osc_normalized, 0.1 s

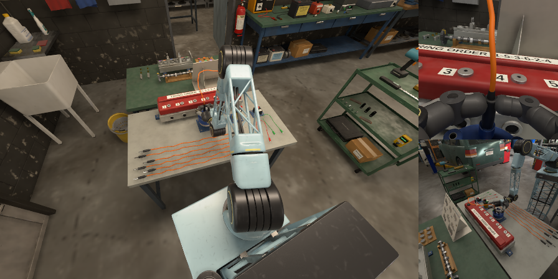R 829 -202 158, 98 -13 -13, -12 -99 4, 7, tips 0 -14 157, 30 94 176, 0 17 158, -30 96 176. Base. Camera 3 171 974, 53 -27 -81, -45 -89 0

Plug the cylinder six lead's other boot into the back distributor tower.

[0.000, 0.000, 0.025, 0.000, 0.000, 0.000, 0.99, 0.000, -0.050, 0.037, 0.000, 0.000, 0.000, 0.000, 0.081, 0.062, 0.000, 0.000, 0.000, 0.000, 0.000, 0.000]
